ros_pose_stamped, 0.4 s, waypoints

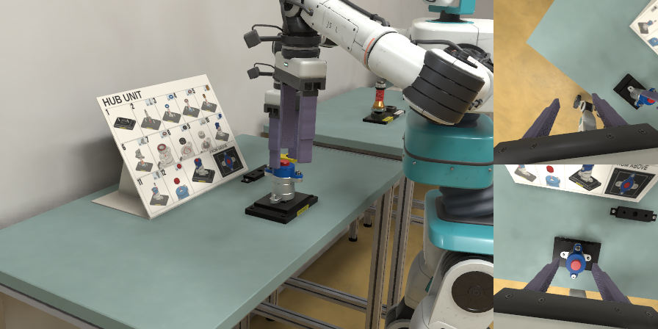R 408 79 126, 0 1 -100, -31 -95 -1, 80. L 337 368 239, 0 0 -100, 50 -86 0, 80. Base. Camera 182 1353 531, 23 -92 -31, -97 -25 2
right_pose: {position: {x: 0.4082, y: 0.0785, z: 0.1264}, orientation: {x: -0.988, y: 0.155, z: -0.002, w: 0.004}}
right_gripper: {position: 0.0801}
left_pose: {position: {x: 0.3371, y: 0.3684, z: 0.2385}, orientation: {x: 0.965, y: 0.261, z: 0.001, w: 0.002}}
left_gripper: {position: 0.0805}
base: {forward: 0.0000, left: 0.0000, turn_left: 0.000}

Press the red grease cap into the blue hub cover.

right_pose: {position: {x: 0.4198, y: 0.0538, z: 0.1580}, orientation: {x: -0.984, y: 0.179, z: -0.002, w: 0.002}}
left_pose: {position: {x: 0.3370, y: 0.3685, z: 0.2384}, orientation: {x: 0.965, y: 0.261, z: 0.001, w: 0.002}}
base: {forward: 0.0000, left: 0.0000, turn_left: -0.001}
